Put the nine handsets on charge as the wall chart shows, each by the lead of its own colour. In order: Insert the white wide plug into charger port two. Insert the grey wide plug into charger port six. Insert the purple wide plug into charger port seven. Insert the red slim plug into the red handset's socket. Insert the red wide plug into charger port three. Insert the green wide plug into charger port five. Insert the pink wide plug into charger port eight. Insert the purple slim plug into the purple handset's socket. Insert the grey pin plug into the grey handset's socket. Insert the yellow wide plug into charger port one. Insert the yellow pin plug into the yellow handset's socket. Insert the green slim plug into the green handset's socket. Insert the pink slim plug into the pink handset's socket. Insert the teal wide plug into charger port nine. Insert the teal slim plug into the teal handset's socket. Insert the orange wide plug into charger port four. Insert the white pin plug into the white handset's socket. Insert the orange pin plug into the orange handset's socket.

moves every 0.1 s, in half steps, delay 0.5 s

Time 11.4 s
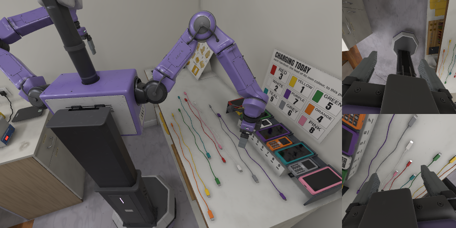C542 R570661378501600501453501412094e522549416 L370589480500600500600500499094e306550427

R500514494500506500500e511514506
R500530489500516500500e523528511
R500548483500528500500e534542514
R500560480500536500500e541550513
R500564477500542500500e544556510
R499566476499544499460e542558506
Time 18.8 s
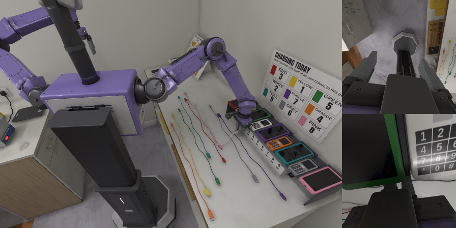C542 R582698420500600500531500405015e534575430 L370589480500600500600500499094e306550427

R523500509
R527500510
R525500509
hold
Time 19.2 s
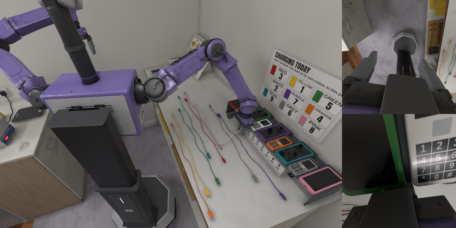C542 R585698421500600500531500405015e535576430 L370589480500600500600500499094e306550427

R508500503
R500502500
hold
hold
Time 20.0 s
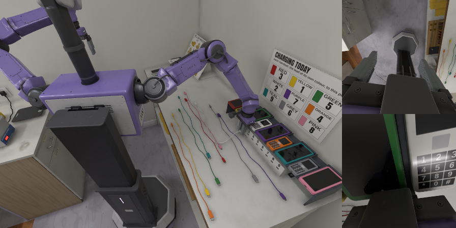C542 R587698421500600500531500405015e536578430 L370589479500600500600500499094e306550427

hold
hold
hold
hold
R492480497
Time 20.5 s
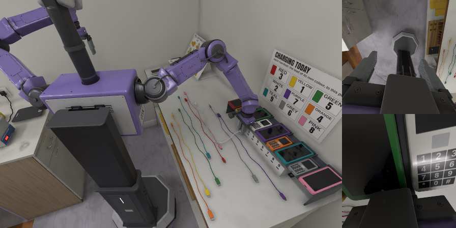C542 R587698421500600500531500405015e535577430 L370589480500600500600500499094e306550427

R482460493
R469442489500502500500e469446511
R460436480500506500500e463440511
R460438469500518500500
R466446458500532500512
R479462442500542500500
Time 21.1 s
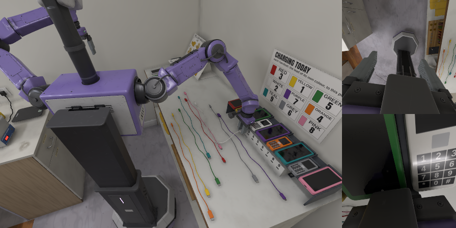C542 R587698421500600500531500405024e535577430 L370589480500600500600500499094e306550427

R490476431500548503500
R499488422500548503500
R506496421501550501500
R507500419500550500500
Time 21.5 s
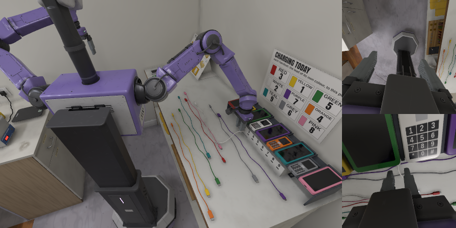C542 R581688419501600500527500404024e530567432 L370589480500600500600500499094e306550427

R509500421500550500500
R510500419500548500500
R510500419500548500500
R510500419499548499500
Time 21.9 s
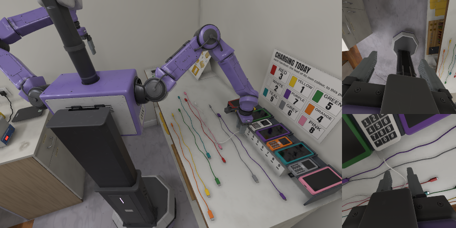C542 R578683408500600500502500400036e529563430 L370589480500600500600500499094e306550427

R509500421497550500500
R511498421500550500500
R509498421500550500500
R510500419500548500500
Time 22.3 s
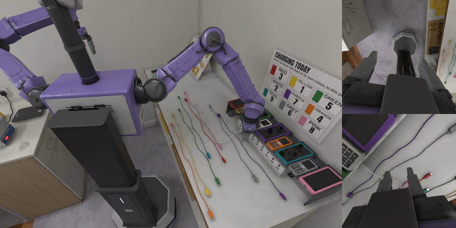C542 R579682395500600500473500404036e532565425 L370589480500600500600500499094e306550427

R509502421500548500500
R509502421500548500500
R509506421499550499500
R509516424499550499500
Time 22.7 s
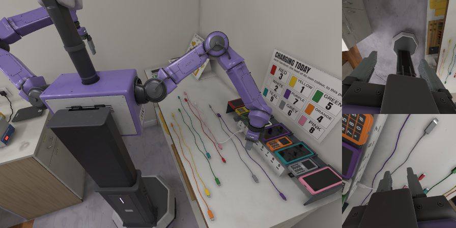C542 R581682381500600500447500415036e536568420 L370589480500600500600500499094e306550427

R509528429499548499500
R507546442500548500500
R506558458500548500500
R503558475500542500500
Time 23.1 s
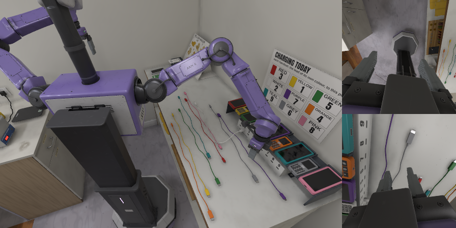C542 R583683368500600500425500434036e539573414 L370589480500600500600500499094e306550427

R501548487499534499500
R501530496499520499500
hold
hold
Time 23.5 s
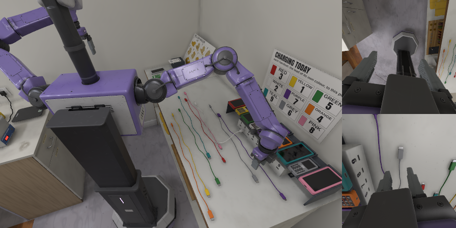C542 R584687356500600500409500458036e543580408 L370589480500600500600500499094e306550427

hold
R499514499500500500489
R499528499500498500500
R497546500
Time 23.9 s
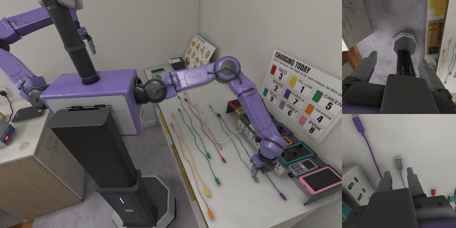C542 R584695353500600500402500478036e545587404 L370589479500600500600500499094e306550427

R497554500
R497550500
R499538499
R500522500
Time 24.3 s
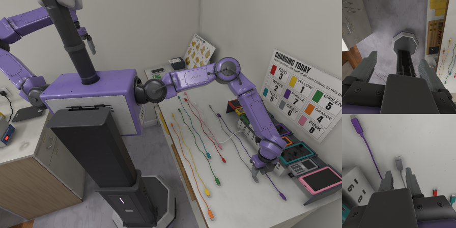C542 R585696353500600500402500479025e545587404 L370589480500600500600500499094e306550427

hold
hold
hold
R500498500500498500475
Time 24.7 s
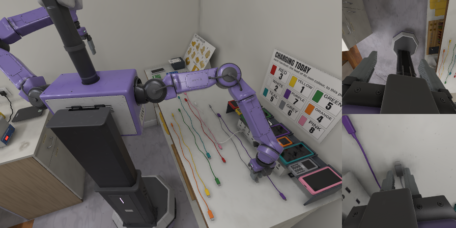C542 R584704352500600500402500478025e546593402 L370589480500600500600500499094e306550427

hold
hold
R500500500
hold
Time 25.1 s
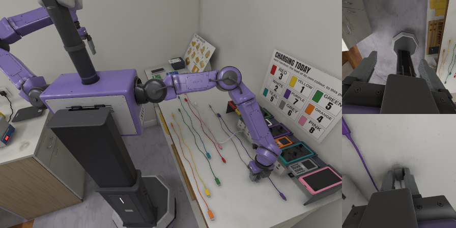C542 R584707352500600500402500478025e546594401 L370589480500600500600500499094e306550427

hold
R500484500
R500468500500498500500
R500454500500490500500
R497450500500480500500
R499448501500468500500
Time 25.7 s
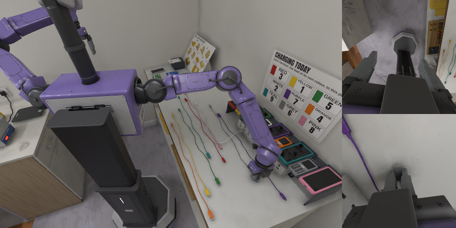C542 R584707352500600500403500477015e546594401 L370589480500600500600500499094e306550427

R500448503500460500500
R500450506501454501500
R501450510501452501500
R503452514500452500500
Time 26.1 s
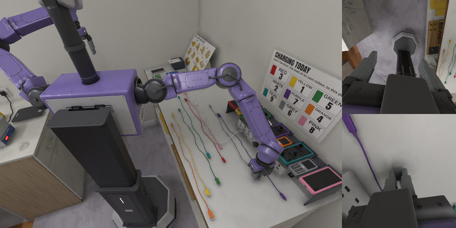C542 R584702352500600500403500474015e546592402 L370589480500600500600500499094e306550427

R504454521500452500500
R506458528500452500500
R506462534500452500500
R507470538500454500500
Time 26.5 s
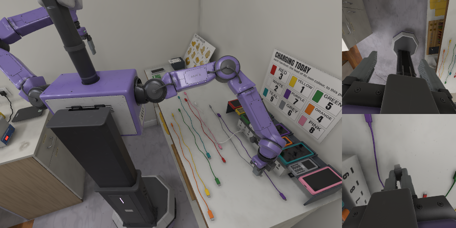C542 R584693353500600500412500453015e545586405 L370589480500600500600500499094e306550427

R508476542499454501500
R510482547500454500500
R510488550501452501500
R508492551501452501500
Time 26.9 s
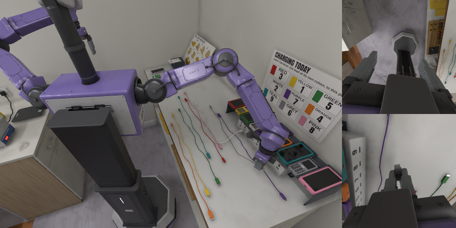C542 R585686357501600500428500430015e543580408 L370589480500600500600500499094e306550427

R508496551501452501500
R508500551500452500500
R511504551500452500500
R513510550500452500500
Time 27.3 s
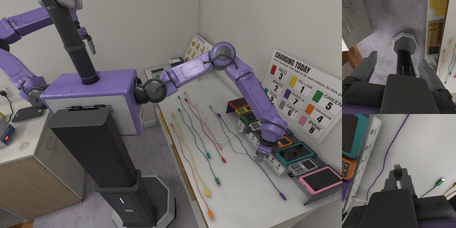C542 R586682364501600500450500414015e541576412 L370589480500600500600500499094e306550427

R513516547500452500500
R513524541500454500500
R513532535500454500500
R513540527500454500500
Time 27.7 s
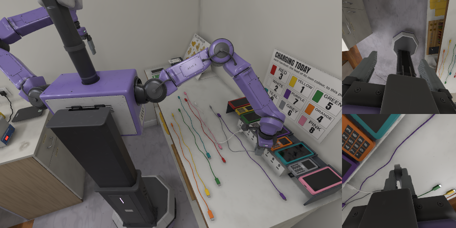C542 R588681372500600500476500403015e539573415 L370589480500600500600500499094e306550427

R514544520500456500500
R513548513500464500500
R513548507501476499500
R510546504
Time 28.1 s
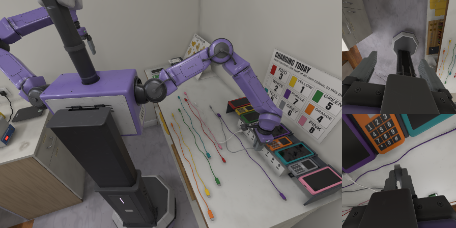C542 R590684380500600500504500400015e539573416 L370589480500600500600500499094e306550427

R508540503
R506526503499498499500
hold
hold
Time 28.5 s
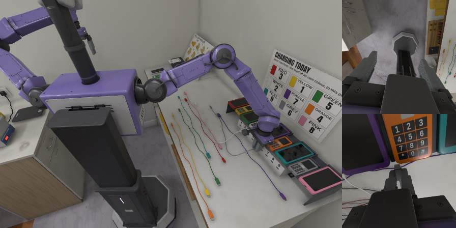C542 R592692383499600500527500404015e541577414 L370589480500600500600500499094e306550427

hold
R504500501
R511500503
R516500504
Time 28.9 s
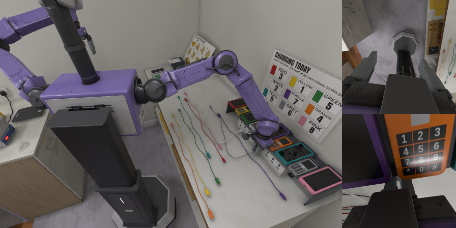C542 R594698384500600500531500405015e543582412 L370589479500600500600500499094e306550427

R516500504
R517498506
R517498506
R521500507
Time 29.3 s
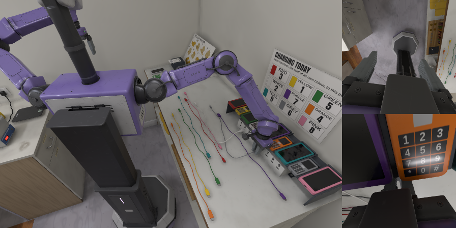C542 R594698384500600500531500405015e543582412 L370589480500600500600500499094e306550427

R525500509
hold
hold
R511500503
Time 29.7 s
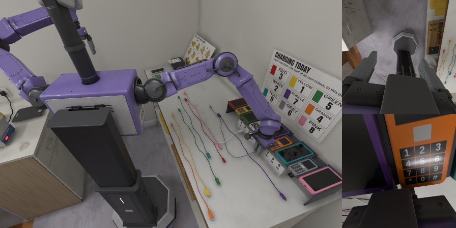C542 R597698385500600500531500405015e544584412 L370589480500600500600500499094e306550427

R499500499
hold
hold
R497498500
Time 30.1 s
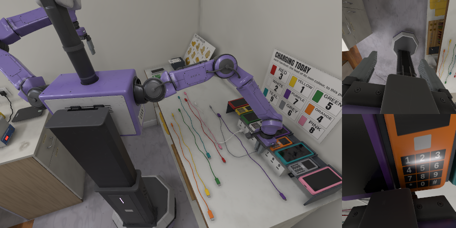C542 R598698385499600499531500405015e544586411 L369589479500600500600500499094e306550427

hold
hold
hold
R497498500500500500510
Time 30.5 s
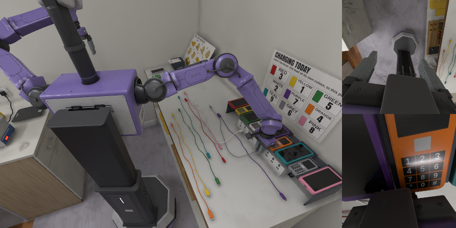C542 R598698385500600500531500405015e544585411 L370589480500600500600500499094e306550427

R497498500500500500509
hold
hold
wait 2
R492482497
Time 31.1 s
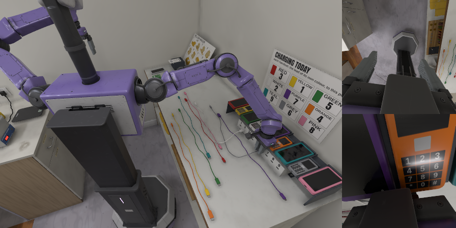C542 R598698385500600500531500405025e544584411 L370589480500600500600500499094e306550427

R480460494
R462434493500496500500e476442530
R449422497500490500512
R441430520500478500500
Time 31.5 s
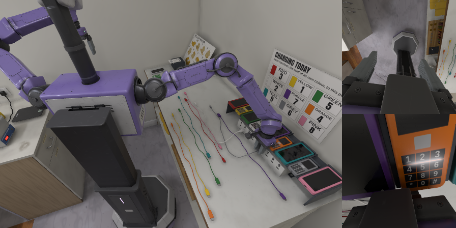C542 R598698385500600500531500405024e544584411 L370589480500600500600500499094e306550427

R442446549501466501500
R448468578500456503500
R456486595500450503500
R463496605499448501500
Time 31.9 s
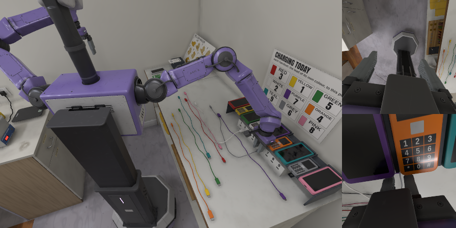C542 R594691384501600500532499405024e542579414 L370589479500600500600500499094e306550427

R466500605500450500500
R466500605500450500500
R466500605501450501500e469484542
R466500605501450501500e469488542
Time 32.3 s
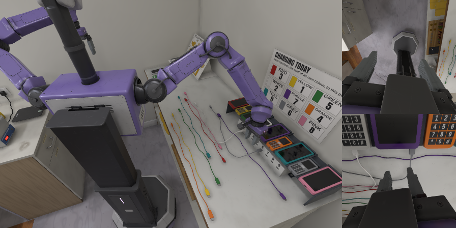C542 R585683393501600500550500413036e535567420 L370589479500600500600500499094e306550427

R466500605500450500500
R467500606500450500500
R466500605500450500500
R466500605500452500500
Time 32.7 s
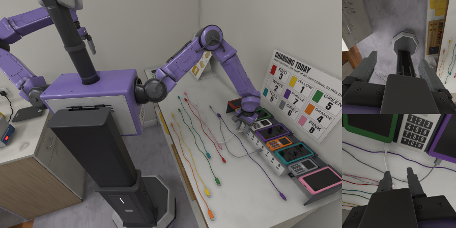C542 R579682410501600500573499431036e530562426 L370589480500600500600500499094e306550427

R467500603500450500500
R466500605501450501500
R467502603501450501500
R467510603501450501500
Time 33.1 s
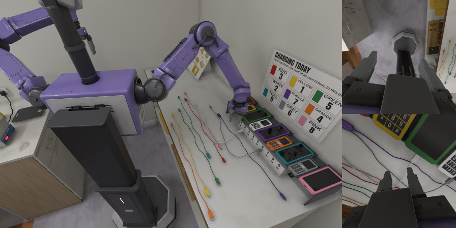C542 R574682428501600500590499455036e524560433 L370589480500600500600500499094e306550427

R470522598500452500500e480524540
R474544582500452500500
R480562562500452500500
R487564538500456500500
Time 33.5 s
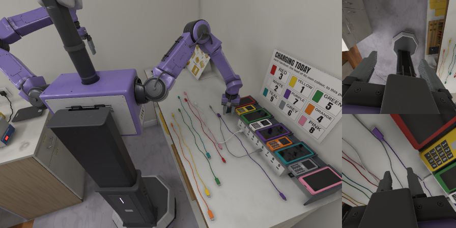C542 R569683446500600500599500483036e519560439 L370589480500600500600500499094e306550427

R496554518500464500500
R500532506
R500514500503490500500
hold
